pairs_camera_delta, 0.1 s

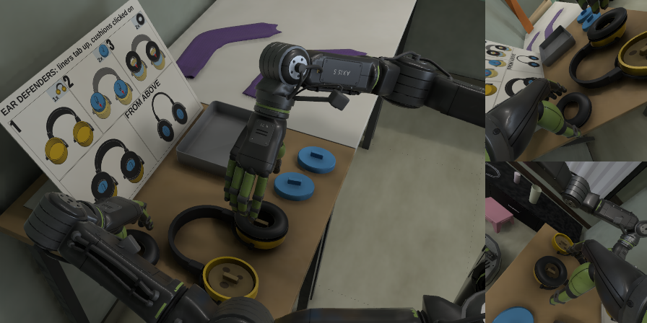R 38 50 844, 0 69 72, -42 66 -63, 96, tips 15 -10 124, 21 104 125, 4 104 125, -13 104 122, -28 102 103. L -202 151 859, -1 69 73, -41 66 -63, 86, tips 15 1 126, 21 -100 126, 4 -100 125, -13 -97 121, -28 -96 107. Camera 760, 1 -69 -72

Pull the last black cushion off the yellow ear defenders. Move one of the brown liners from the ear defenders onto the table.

R: position x=+0 y=+0 z=+0 thumb thumb_x=+0 thumb_y=+0 thumb_z=+0 index index_x=+0 index_y=+0 index_z=+0 middle middle_x=+0 middle_y=+0 middle_z=+0 ring ring_x=+0 ring_y=+2 ring_z=-1 little little_x=+0 little_y=+1 little_z=-1 | L: position x=+1 y=-24 z=-25 rotation rx=+0.0 ry=-0.1 rz=+0.0 grip=+5 thumb thumb_x=+0 thumb_y=+5 thumb_z=-1 index index_x=+0 index_y=-1 index_z=+0 middle middle_x=+0 middle_y=+0 middle_z=+0 ring ring_x=+0 ring_y=-5 ring_z=+0 little little_x=-1 little_y=-6 little_z=-3
